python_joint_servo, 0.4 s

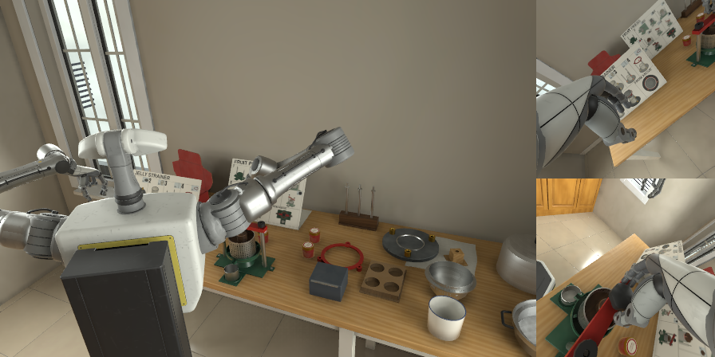R joints 91 85 -113 112 -47 30 122, 514 -252 238, 0 0 -100, 36 93 0, 61, tips 12 12 134, 26 89 136, 7 90 135, -11 45 67. L joints 61 85 -51 121 90 -56 14, 605 310 343, 0 0 -100, -78 63 0, 42, tips 14 -22 134, 25 -80 135, 7 -80 135, -11 -43 71. Torso joints 781. Base. Camera -785 -282 995, 90 -7 -43, -10 -99 -6
right.servo_j([1.591, 1.486, -1.976, 1.948, -0.812, 0.522, 2.126])
right.gripper.move(0.061)
right.move_thumb(0.012, 0.012, 0.134)
right.move_index(0.026, 0.089, 0.136)
right.move_middle(0.007, 0.090, 0.135)
right.move_ring(-0.011, 0.045, 0.067)
left.servo_j([1.062, 1.485, -0.885, 2.112, 1.562, -0.980, 0.248])
left.gripper.move(0.042)
left.move_thumb(0.014, -0.022, 0.134)
left.move_index(0.025, -0.080, 0.135)
left.move_middle(0.007, -0.080, 0.135)
left.move_ring(-0.011, -0.043, 0.071)
torso.move(0.781)
base.move(0.000, 0.000, 0.000)

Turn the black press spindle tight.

right.servo_j([1.713, 1.517, -1.972, 1.994, -0.846, 0.592, 2.250])
right.gripper.move(0.058)
right.move_thumb(0.012, 0.014, 0.134)
right.move_index(0.026, 0.088, 0.136)
right.move_middle(0.007, 0.089, 0.135)
right.move_ring(-0.011, 0.044, 0.070)
left.move_thumb(0.013, -0.021, 0.134)
left.move_ring(-0.011, -0.044, 0.071)
